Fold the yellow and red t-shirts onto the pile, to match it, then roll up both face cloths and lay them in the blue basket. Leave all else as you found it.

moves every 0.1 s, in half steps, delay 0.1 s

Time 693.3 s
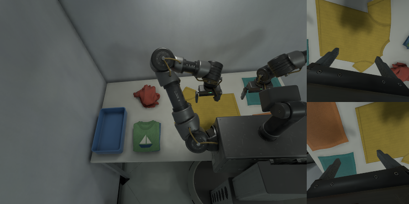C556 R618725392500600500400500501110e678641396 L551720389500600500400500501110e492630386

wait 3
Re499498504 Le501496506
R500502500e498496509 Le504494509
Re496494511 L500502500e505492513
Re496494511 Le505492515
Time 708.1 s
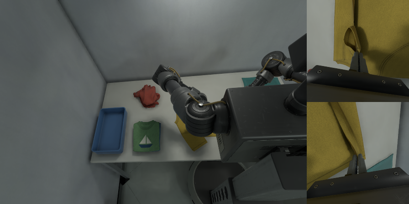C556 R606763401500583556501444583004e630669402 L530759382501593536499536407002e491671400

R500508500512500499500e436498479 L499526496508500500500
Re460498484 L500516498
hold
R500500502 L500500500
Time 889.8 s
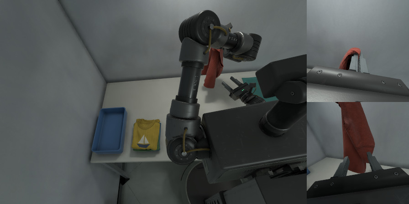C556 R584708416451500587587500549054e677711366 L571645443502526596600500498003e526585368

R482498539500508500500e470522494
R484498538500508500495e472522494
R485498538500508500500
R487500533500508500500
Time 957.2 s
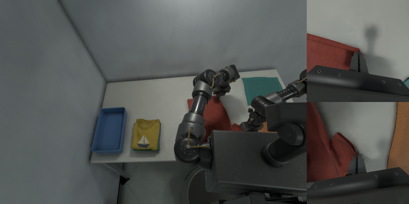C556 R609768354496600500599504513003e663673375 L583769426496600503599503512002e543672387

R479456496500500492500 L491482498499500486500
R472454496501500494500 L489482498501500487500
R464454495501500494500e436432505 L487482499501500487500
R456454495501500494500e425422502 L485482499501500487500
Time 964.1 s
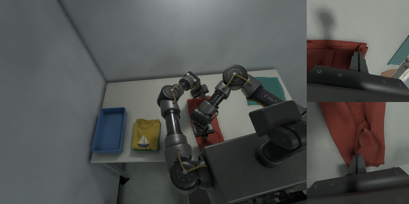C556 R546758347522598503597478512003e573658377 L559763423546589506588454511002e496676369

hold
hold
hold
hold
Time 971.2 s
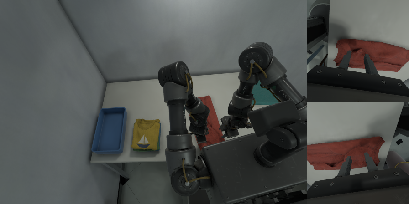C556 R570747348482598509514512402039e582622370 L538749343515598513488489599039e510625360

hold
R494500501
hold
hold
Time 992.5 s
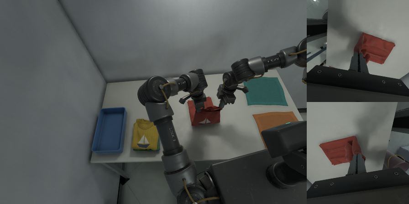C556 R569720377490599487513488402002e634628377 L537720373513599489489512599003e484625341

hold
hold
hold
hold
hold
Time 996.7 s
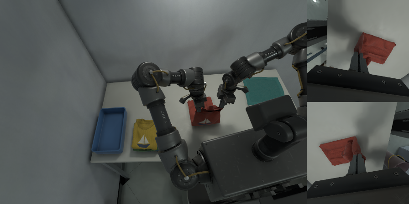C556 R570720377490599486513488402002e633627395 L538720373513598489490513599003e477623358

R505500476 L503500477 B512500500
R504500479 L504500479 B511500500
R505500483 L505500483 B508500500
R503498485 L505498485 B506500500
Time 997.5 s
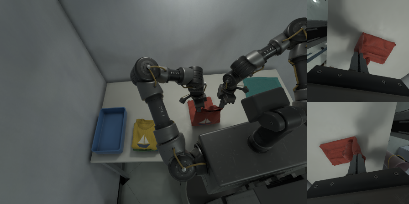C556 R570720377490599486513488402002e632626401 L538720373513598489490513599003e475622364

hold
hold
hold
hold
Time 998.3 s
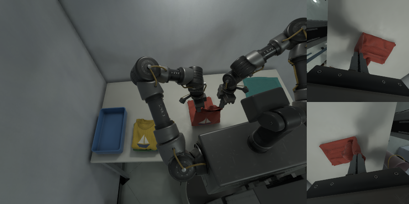C556 R570720377490599486513487402002e632626401 L537720373513598488490513599003e476621364

Le553434470
Le561438469
Le565446470
Le569452469
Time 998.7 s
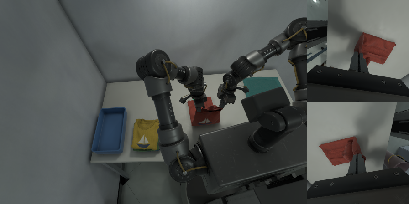C556 R570720377490599486513488402002e632626401 L538720373513599489490513599003e486609358

R499498506498500500500 L499498506498500498500e557466478
R496494528492498500500 L495494526493500497500e512498499
R492492551488498501500 L491492547489500498500e472528522
R489500564488498501500 L488500560487500499500e462546535
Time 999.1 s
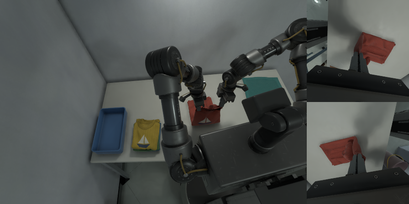C556 R570719380490598483514484402002e633626401 L537719376514598486491515598003e496602355

R489510564490498500500 L490510561489500498500e473552538
R494520559491498498500 L494518559489500498500e480558543
R495522554491500498500 L495522554492502500500e484562542
R495526552492500500500 L494528550492502500500e494562540
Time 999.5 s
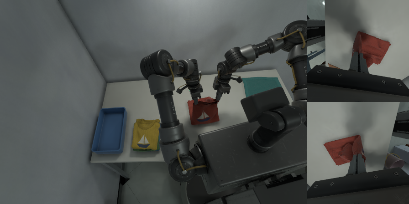C556 R568722392491597476515477404002e633630403 L535721388515596478491523597003e489612362

R495530552492500500500 L494532550492502500500e502560536
R495534552492498500500 L494534550492500500500e509558535
R494538550491498498500 L496536548492500500500e513560534
R493540546492498500500 L495538544492502500500e517562531
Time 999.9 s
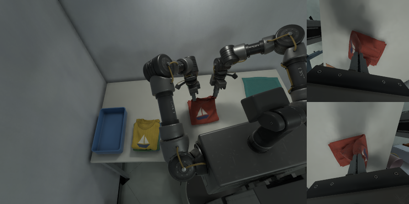C556 R567727402491595470515472405002e629635405 L534727397515595473492528596003e489625370

R493540542492500500500 L495542542492502500500e521564530
R496544540494500499500 L496546540492502500500e526564527
R496548538493500497500 L496548538492500500500e532566526
R497552535491498498500 L497552533492500500500
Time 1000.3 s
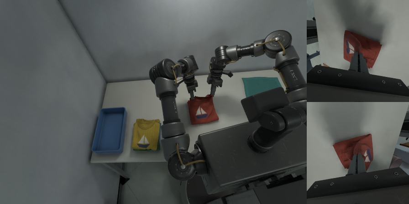C556 R565736411493593464515466407002e622642407 L533736406515593467493535594003e493637376

R494552532492498500500 L496552529492500500500
R496554528492498500500 L497554525492502500500
R497552523492500500500 L498552521492502500500
R500550518492500500500 L499550516492502500500
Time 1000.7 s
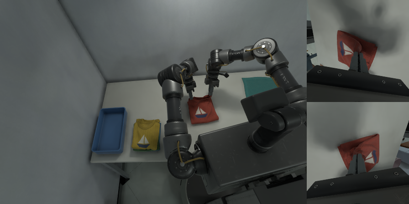C556 R565745417494591459516461409002e614651408 L532745412516591462493540592003e501650380

R499546515492500500500 L497546515492500500500
R498542509491498498500 L498544509493500497500e536574505
R497536507493498497500e464544495 L500536502495500497500e533570501
R498522502
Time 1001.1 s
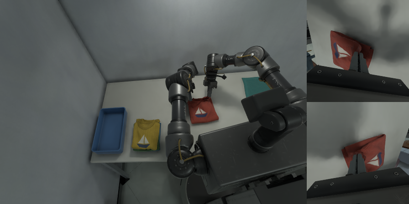C556 R564756420495588453516454413002e607660407 L532756415517588456495545589003e509663381

L500506498498500500500
hold
L502500498
hold
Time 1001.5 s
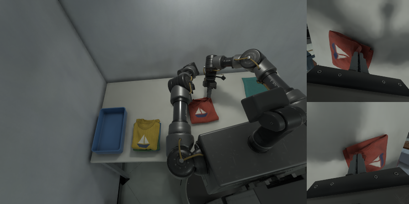C556 R564758420495588453516454413002e604664407 L532757414517588455495546589003e512669381

hold
R500500500498500500500
hold
hold
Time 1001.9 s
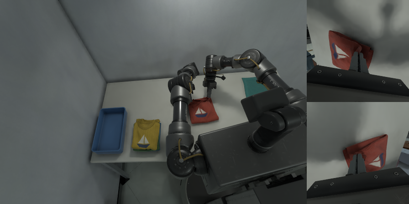C556 R564758421495588452516454413002e604664407 L532758415517588455495546589003e512669381

hold
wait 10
R504514499 L500516502506500501500
R506526501502500500500 L501530504513500501500
R506530501 L501534504517500503500
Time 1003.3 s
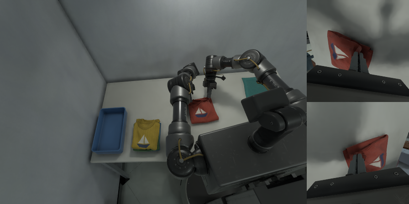C556 R565759420495588452516453413002e604665407 L532759415517589458494544590003e511669381

R505520503502502502510 L501522504518500500510
R503512505504502501508 L501510506515498501507
R500504508506502501518 L500502508510498500517
R498502511508500500500 L501502512506500501500
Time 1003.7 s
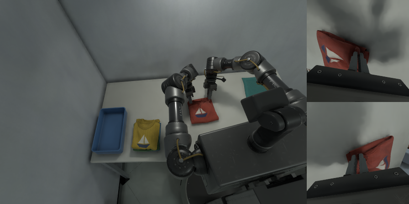C556 R565763421494589454516456412011e605668407 L533763416516593467493534594012e504668382

R499500516509500502514 L497500517506500501514
R497498525513502503500 L497498525508498500500
R497494533517502505504 L496494531513498501504
R497490535519502504500 L495490534515498501500
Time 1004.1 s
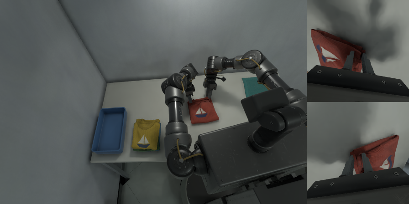C556 R565763424493591459516461409024e607667407 L532763419516594471493530595024e504668382

R498482531520500506503 L494484532515500501503
R504470520520492510500 L490472520516508497500
R508458511519482514503 L488458509519520492503
R513452503520476516500 L486450501520526490500
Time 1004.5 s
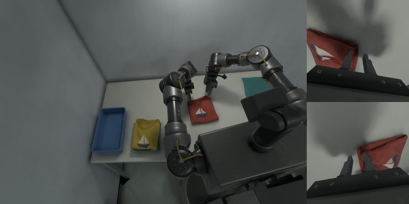C556 R565759431488596473520476405034e613662409 L531760425516597482496519598034e501665382

R512454499520474516500 L487454499520528490500
R514470497517470513500 L491472498517530492500
R512486498515468511503 L495486497513532493503
R509496496512466508500 L497496496511534496500
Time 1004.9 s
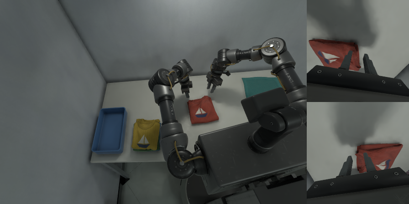C556 R568751430483597483540491409037e624654409 L529752425519598491516506598037e489656380

R507496496512466508500 L495496497511534496500
R509496492512466508500e520496500 L494496493513534495500
R509496492512466508500e531504502 L496496491513534495503
R509496492512468508500 L498496492513534495500e472500494
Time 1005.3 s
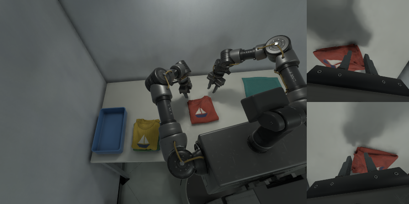C556 R569751430481597487560501420037e629651409 L528751424521598495539497592040e485653378

R509498492512466508504 L498496492511534496500e472502494
R506498491512466508500 L498498490511534496500e474500493
R504496489512466508500 L496496491513534495503
R505496487512468508500 L498498488514534497500
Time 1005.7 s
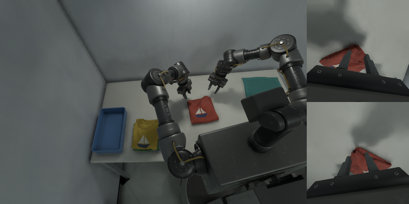C556 R571750428478597490577510437041e633651409 L527751422523597498559488580043e480652377

R507498486512468508503 L498498488514532497500
R505498487512466508500e524502499 L499498488511532496500
R503498485512466508500 L499498486511534496503
R503498483512466508500 L499498486513534495500e478498492
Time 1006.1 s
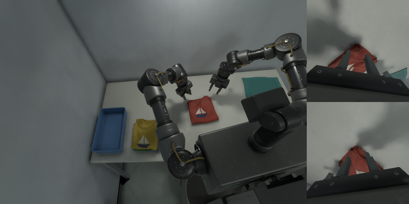C556 R572750425475597493588519457044e637649409 L527750420525597501575480563046e477650376

R505498483512466508503e528510498 L499498484513534495500e474500491
R503498483512468508500 L500498482513532495500e472508492
R503500483512468508500 L500498482513534495500e469508490
R502500481512466508500 L502498481511534496500e474506491
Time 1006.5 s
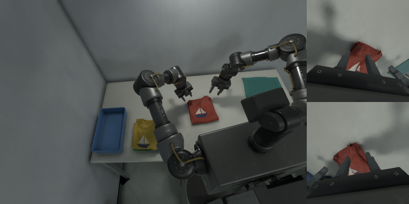C556 R572749422472596495594527480047e643651408 L527750417528596504587473542046e472650374

R500498480512466508503 L498500482511534496504e478500490
R499498478512466508500 L500498482513534495500
R499500478510470508500 L500500482511530496500
R499500486507480505500 L501498485508520498500
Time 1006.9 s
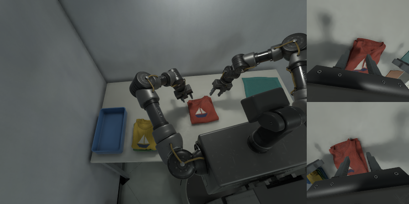C556 R572749418468595496594532505050e646650408 L527750413532594505593467518050e467650372

hold
hold
hold
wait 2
R493520495500500498500 L504520497498500502500
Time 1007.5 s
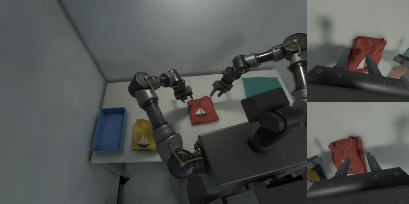C556 R572749417467594496594534511050e647650408 L527750412533594505594467511050e466650371

R486540493501500494503 L507542494499500504497
R482552492502500491500 L509552494497502507500
R483546495502500489504 L509546496497500507500e515542513
R486540493502498489500 L509538496500500508500
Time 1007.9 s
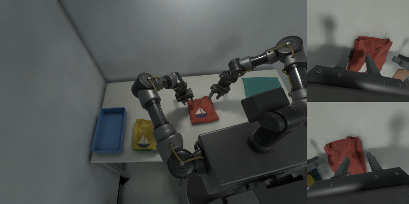C556 R570757416471596496595530511054e642654409 L528757411530595503595470511047e468654373

R489534494502500489500 L509536496500500508500
R489530496502500491500 L510530498500500508500
R489526498500500492500 L510526500500500508497
R491522498500500492500 L508520500500500508500
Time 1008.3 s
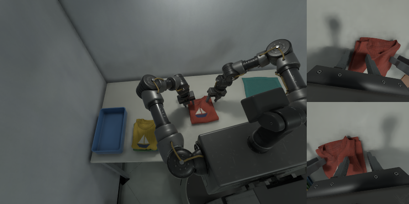C556 R568763415477597497596524512054e633658410 L530763410525597503596474512047e472660376

R494518499500500492500 L504516501499500506500
R496514499e486518501 L502514500499500504500
R500510500502500498500e502524502 L500510500
R502508500 L500508500
